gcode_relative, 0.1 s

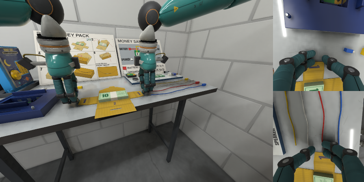R 513 -198 22, 18 -4 -98, -98 3 -18, 15, tips 0 -16 146, 12 15 147, -12 17 148. L 524 68 23, 18 3 -98, 98 -5 18, 14, tips 0 16 145, 12 -15 146, -12 -15 147. Base. Camera 185 -33 170, 85 -33 -41, -36 -93 0

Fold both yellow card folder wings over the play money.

T1 G91 G1 X0.4 Y1.0 Z2.7 A0.0 B0.0 C0.0 S15.9
T2 G91 G1 X-0.1 Y-1.2 Z3.3
